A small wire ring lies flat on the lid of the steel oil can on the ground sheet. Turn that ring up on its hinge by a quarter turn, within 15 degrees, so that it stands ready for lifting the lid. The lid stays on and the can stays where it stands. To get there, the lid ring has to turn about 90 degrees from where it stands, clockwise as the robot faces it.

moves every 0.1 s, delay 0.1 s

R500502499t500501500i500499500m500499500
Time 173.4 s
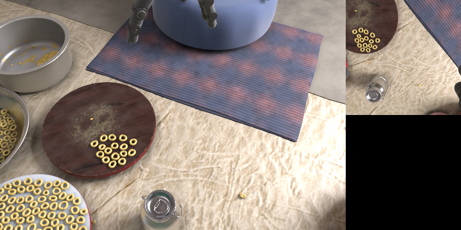C554 R498608387500600500594500535152t500408677i515590678m485590678e493589507

R499505494500496500500t500509500i500491500m500491500
R498509486501489500500t500512500i500488500m500488500
R497514477502482500500t500511500i500489500m500489500
R497518469502476501500t500509499i500490499m500490499
R497520466502472501500t500507500i500489500m500489500
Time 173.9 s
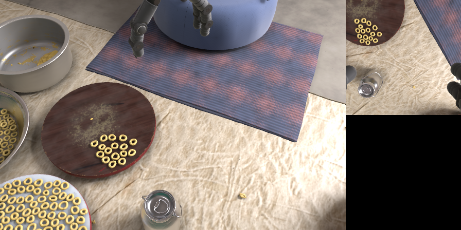C554 R497614378500600503582499558132t500422677i515576679m485576679e496588498

R496520466503471502500t500506500i500489500m500489500
R496521465503472503500t500506500i500489500m500489500
R497522465503472503500t500507500i500489500m500489500
R497522466503471503500t500507500i500489500m500489500
R497522467503471504500t500508500i500496500m500496500
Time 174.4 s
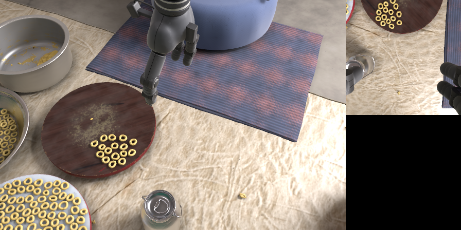C554 R495625359492599508539496592105t500432677i515560678m485560678e495584479

R497523468503472505500t500508500i500495500m500495500
R498524468502472505500t500509500
R498524468501471506500t500499500i500498500m500498500
R498525469501471506500t500507500i500491500m500491500
R498525469500471506500t500503500i500499500m500499500e476487474
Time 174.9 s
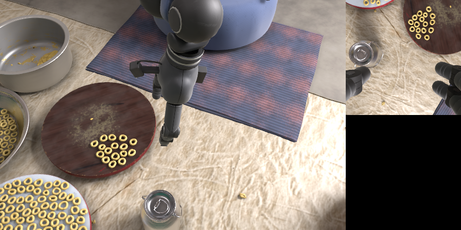C554 R494637342477597505485492599093t500439677i515554678m485554678e483577462

R499527470499471506500e472483472
R499527471499471506500t500501500e465479471
R500527472498472506500e460475469
R500527475497473506500
R500527477497474505500
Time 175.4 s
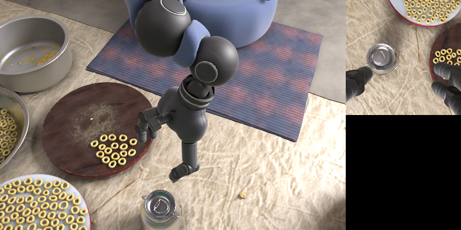C554 R492651326464592487438487577088t500443677i515554678m485554678e463563442

R501528479497474504500
R501529480496474504500
R500530482495475504500
R500529484495476504500
R500528487495478503500e479479488
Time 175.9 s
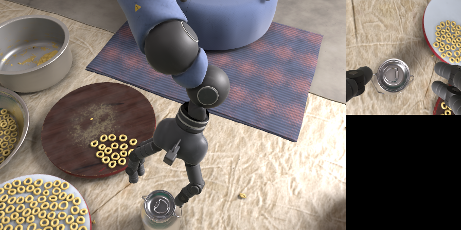C554 R490665315465586464411482542088t500443677i515554678m485554678e450549430

R501522491495483501500e482480488
R501516495497489500500e485482489
R501510498498494500500e488488494
hold
hold
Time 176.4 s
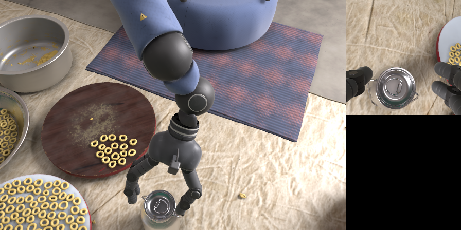C554 R490671312471583453405481525088t500443677i515554678m485554678e447542425

hold
R501503499
hold
R497506501
R488511506501502499500e487493499
R483516509e486490497
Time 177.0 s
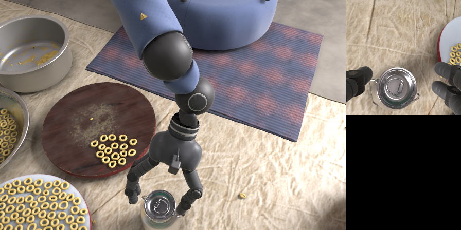C554 R489672313471584454405481526088t500443677i515554678m485554678e447542425

R484518508e488490496
R488519507e492492496
R492516504e495494496
R496512502e497494496
R498509501e497494496
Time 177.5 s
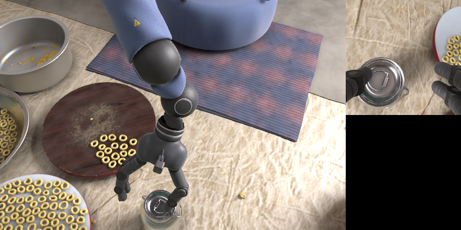C554 R483679316471584454405482527088t500444677i515554678m485554678e447540422

R498508501e496494496
R498507501e494494496
R498506501e494492495
R498505500e493491495
R498504500t500500499e493492496
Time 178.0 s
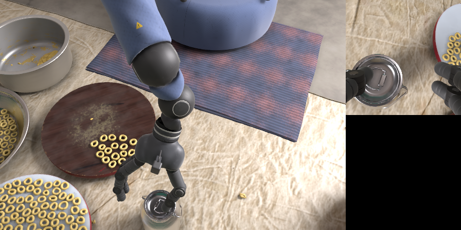C554 R482681317471584454405482527088t500444677i515554678m485554678e447538420

R498501500e490492497
R498498500
R498495501
R497494502t500502500
R495494502t500502500
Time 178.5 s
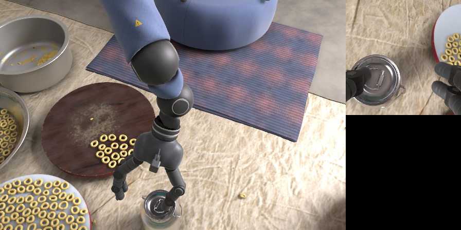C554 R481679318471584454405482527089t500442676i515554678m485554678e444536420

R494494502
R493495502t500503501
R493498503500501500500
R493499503
R495501503t500502500
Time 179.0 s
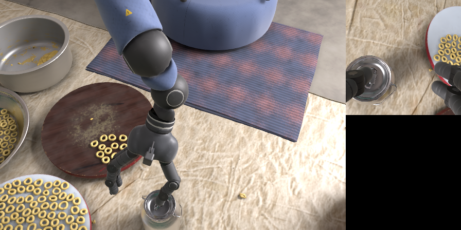C554 R477675319471584454406482528087t500445677i515554678m485554678e438533421

R495502502
R496502501t500499500
R497502501
R498501500
R499499500
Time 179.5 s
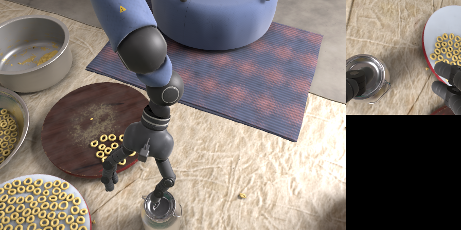C554 R475674321471584454406482528087t500445677i515554678m485554678e436532421

R505495497
R513490492
R520490488
R524494486
R520498488
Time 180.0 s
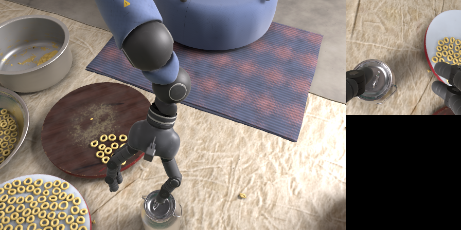C554 R482669317471584454406482528087t500444677i515554678m485554678e440531418

R511501493
hold
R499502499
hold
hold
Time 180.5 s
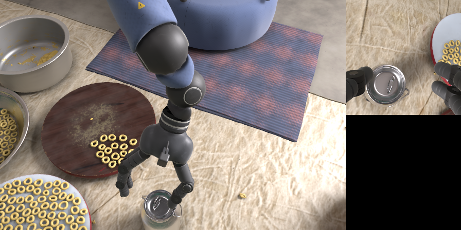C554 R486668315471584454406482528087t500444677i515554678m485554678e443532417

R500503500
R500505500
R499506499
hold
R500503499
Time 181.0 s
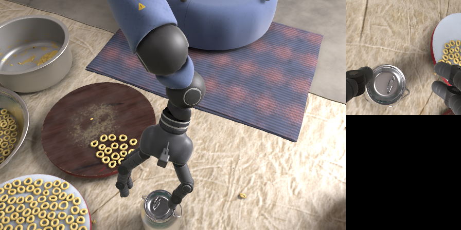C554 R485669314471584454406482528087t500444677i515554678m485554678e443532417

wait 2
R502491498t500491500i500509500m500509500
R504478497t500482500i500517500m500517500
R505468496t500475500i500521500m500521500
R506464496t500473499i500527499m500527499e481485499
R506464496501500500500t500480499i500522499m500522499e483486499
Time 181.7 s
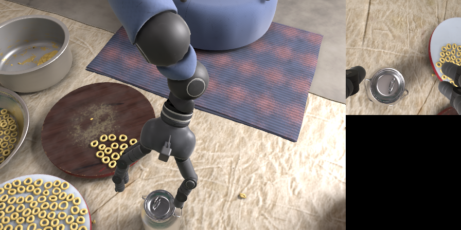C554 R487657313471584454406482528125t500424677i515572679m485572679e437527416

R505469496t500491500e486487498
R504478497t500497501
R501487498t500496499
R501496499t500498500
hold
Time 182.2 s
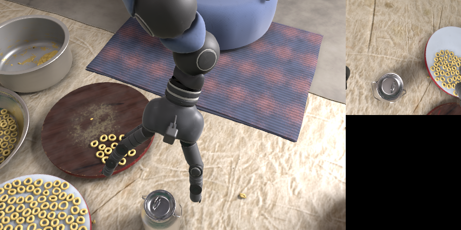C554 R489643312471584454406482528152t500408677i515591678m485591678e434523416

R501503499
hold
hold
hold
hold
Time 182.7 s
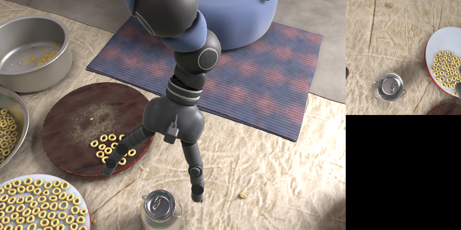C554 R490643312471584455406482528152t500408677i515591678m485591678e434523415

hold
hold
hold
hold
hold
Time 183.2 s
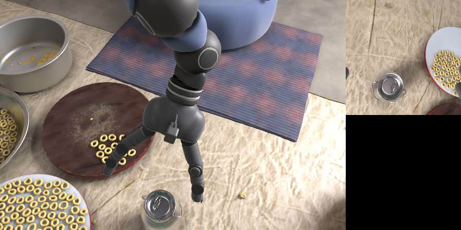C554 R490643312471584455406482528152t500408677i515591678m485591678e434523415

done
